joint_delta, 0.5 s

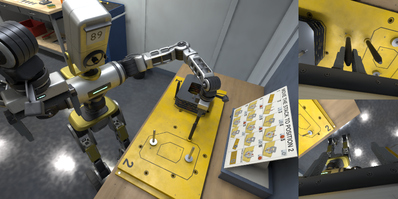R joints -12 147 50 81 146 -113 36, 332 -229 465, 0 0 -100, 0 -100 0, 110. L joints 120 61 -118 92 -79 91 48, 452 371 153, -3 7 -100, 35 -93 -7, 18. Torso joints 422. Base. Camera 675 -241 814, -50 50 -70, 68 73 4

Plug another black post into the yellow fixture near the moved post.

R500499500501500500500500 L399289555232564465442482 B500500500
